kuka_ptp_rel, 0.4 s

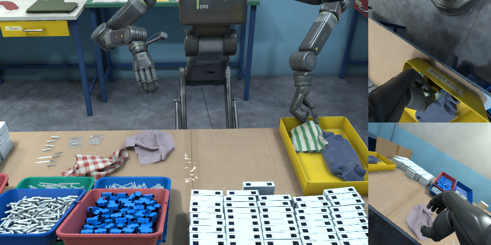R joints 9 50 -12 125 35 -55 33, 465 -248 163, 31 22 -93, 93 12 34, 44, tips 14 18 124, 21 76 125, 4 76 125, -13 77 121, -28 79 109. L joints 94 41 -124 85 70 -43 -53, 569 316 62, 51 59 -63, 1 73 69, 0, tips 15 -38 124, 16 -54 125, 7 -45 63, -10 -43 56, -22 -41 51. Torso joints 297. Base. Camera 1726 -180 808, -85 3 -53, 4 100 -1

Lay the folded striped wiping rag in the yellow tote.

R: PTP_REL {A1 0.10, A2 0.06, A3 0.05, A4 0.11, A5 0.07, A6 -0.14, A7 0.05}
R: GRIP(43.8)
L: PTP_REL {A1 -0.56, A2 -0.91, A3 0.72, A4 0.41, A5 -3.50, A6 -3.32, A7 2.48}
L: SET_thumb({thumb_x 0.1, thumb_y -3.1, thumb_z -0.7})
L: SET_index({index_x 0.9, index_y 2.0, index_z -0.9})
SET_torso({t1 -0.9})
